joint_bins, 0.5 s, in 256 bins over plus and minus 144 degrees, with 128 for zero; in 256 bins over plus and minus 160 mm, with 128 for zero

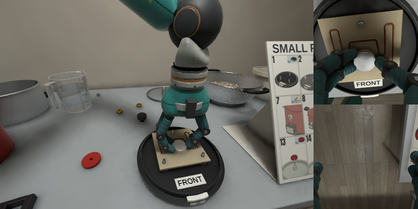R joints 102 90 -78 100 107 -94 -12, 440 -375 300, 0 0 -100, 71 71 0, 126, tips 0 -75 146, 12 74 147, -12 74 147. L joints 100 53 -106 117 -96 58 33, 382 130 54, 1 0 -100, 61 -79 1, 25, tips 0 21 145, 12 -20 145, -12 -21 146. Torso joints 474. Base. Head 36 29. Camera 182 53 273, 71 51 -48, 59 -81 0

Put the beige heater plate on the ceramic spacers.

128 128 128 128 128 128 128 255 128 128 128 128 128 128 128 128 128 128 128 128 128 128 128 128 67 128 143 132 128 117 131 128 114 132 128 128 128 128 128 128
